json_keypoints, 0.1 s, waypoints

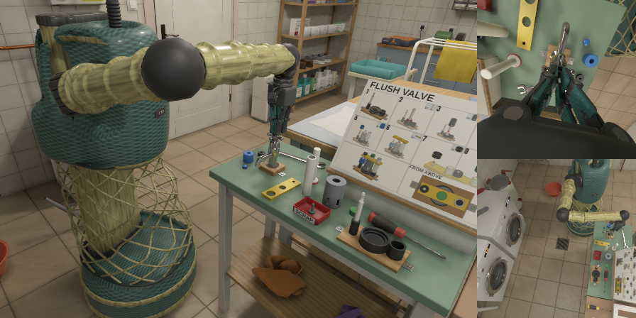R 622 81 161, 0 0 -100, -91 42 0, 8. Camera 880 -894 587, -33 81 -48, 92 40 3
{"arm": {"points": [622.2, 80.6, 281.1, 635.1, 75.0, 161.2, 609.7, 86.8, 161.1]}}

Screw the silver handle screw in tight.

{"arm": {"points": [627.1, 76.9, 281.0, 634.4, 65.5, 161.0, 619.9, 87.2, 160.9]}}
